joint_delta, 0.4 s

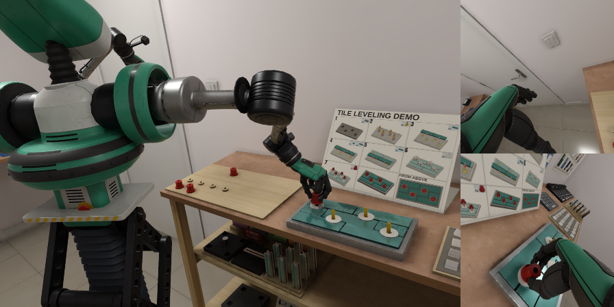R joints 85 108 -118 115 -141 77 -51, 220 -599 923, 3 -4 -100, -23 -97 3, 19, tips 15 29 124, 24 64 126, 6 61 125, -10 43 56, -22 42 51. L joints 86 19 -50 87 48 -106 47, 548 60 1294, 0 0 -100, -100 0 0, 96, tips 15 12 123, 21 -106 124, 4 -106 125, -13 -107 122, -28 -104 102. Torso joints 375. Base. Camera -705 -555 1412, 92 21 -33, 18 -97 -13

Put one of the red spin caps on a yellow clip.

R514456497461573558583485t503521494i498486495m500492497r500500500l501499501 L501499499497499501499500 B500500500
